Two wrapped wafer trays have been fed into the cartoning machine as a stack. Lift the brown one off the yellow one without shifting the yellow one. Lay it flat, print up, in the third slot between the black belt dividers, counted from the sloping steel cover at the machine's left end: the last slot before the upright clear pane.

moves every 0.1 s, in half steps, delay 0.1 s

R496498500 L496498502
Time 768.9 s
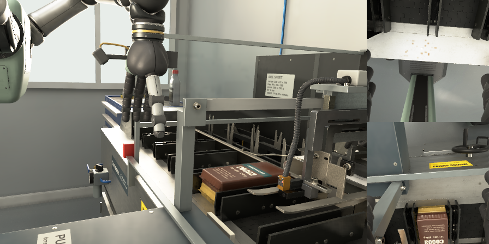C511 R480527385499600500460500592126t500425645i523574647m500574647r477574647e418437350 L459517509500600500540500408126t500576645i523426647m500426647r477426647e401429555

Ri500503499r500503499
Ri500511495r500511495
Ri500517491r500517491
R498498502i500519489r500519489
Ri500517489r500517489
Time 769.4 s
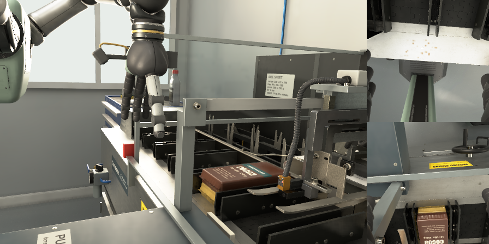C511 R481527385499600500460500592126t500425645i523588639m500574647r477588639e418437350 L459517509500600500540500408126t500576645i523426647m500426647r477426647e401429555

Ri500512491r500512491
Ri500509493r500509493
hold
hold
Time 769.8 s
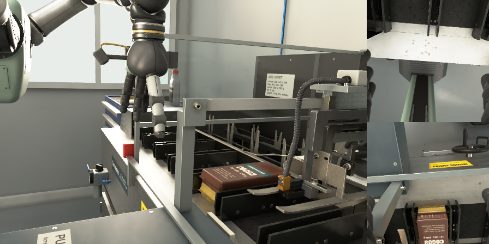C511 R481527385499600500460500592126t500424645i523602629m500574647r477602629e418437350 L459517509500600500540500408126t500576645i523426647m500426647r477426647e401429555

R494498508t500504500m500496500e502492506 L498500500500490500500t500496500i500504500m500504500r500504500e500496492
R488498520500500498500t500507500m500493500e498478516 L498500500500474500500t500493500i500507500m500507500r500507500e496490490
R484498536t500510500m500490500e502478518 L496498500500454498500t500490500i500510500m500510500r500510500
R483500552t500511500m500490500e514488516 L496498502500434498500t500489500i500510500m500510500r500510500
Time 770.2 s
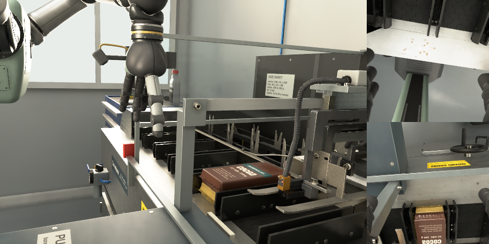C511 R479527389499600500460500592118t500431645i523603629m500566647r477603629e417434352 L459517508500600500557500418118t500569645i523433647m500433647r477433647e400428554

R503508558502500498500t500503501i500499501m500494502r500499501e532498518 L496498502500426500500t500490500i500511500m500511500r500511500e502500496
R533518556502500496500t500515503i500497503m500475503r500497503 L498498500500424500500t500492500i500511500m500511500r500511500
R559524545502500496500t500498499i500499500m500499499r500499500 L498500498500422500500t500494500i500511500m500511500r500511500e500496494
R574528535502500496500t500500499i500501499m500502498r500501499e568510539 L498500500498422500500t500494500i500511500m500511500r500511500e500498496
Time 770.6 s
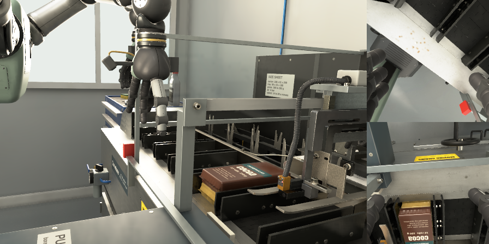C511 R488531402502600500460500592095t500439647i523600631m500552649r477600631e427433358 L459517508500600500595500468093t500559646i523448647m500448647r477448647e400428554

R578528529502500496500t500498498i500502498r500502498e567514541 L498498502500422500500t500494500i500511500m500511500r500511500
R578528525502500496500t500507501i500500501m500488500r500500501 L496498502500422500500t500493499i500511500m500511500r500511500e502500498
R578526521502498496500t500521501i500494505m500468499r500494505 L496498500500422500500t500492499i500505500m500505500r500505500
R576526517502498496500t500501499i500500499m500503499r500500499 L496498502500424500500t500491500i500505500m500505500r500505500e504504500
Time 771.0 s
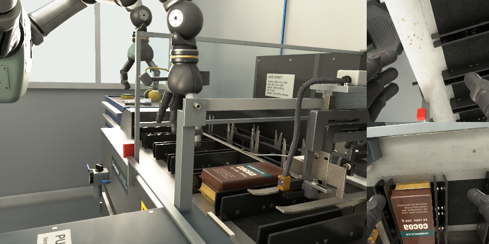C511 R503537406503600501459500591085t500443647i523601631m500546648r477601631e441435368 L460517508500600500598500519077t500552645i523458647m500458647r477458647e400428554

R576524515502500496500 L496498502500424500500t500490500i500504500m500504500r500504500e500498496
R576524513t500490498i500507494r500507494 L496498500500422500500t500490500
R574524511502500496500 L496498500500420498500i500505499m500505499r500505499e500498496
R574524509i500504496r500504496 L496500502500420498500t500502500i500501500m500501500r500501500e498498496
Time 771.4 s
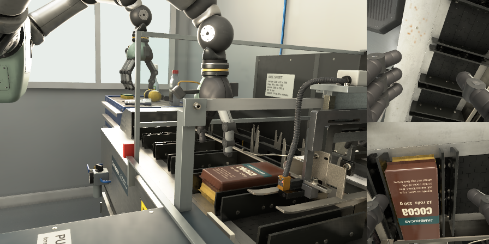C511 R522544409504600503459499591102t500439645i523602629m500558647r477602629e452439379 L460517508501600501566499575061t500542645i523463646m500463646r477463646e400428554

R566520507500500496500 L496498500500426500500t500501500
R554516505500500496500 L496498500498432500500t500498500e504504498
R544512503 L496498500498442500500e500496494
R528506502 L496498502500460500500
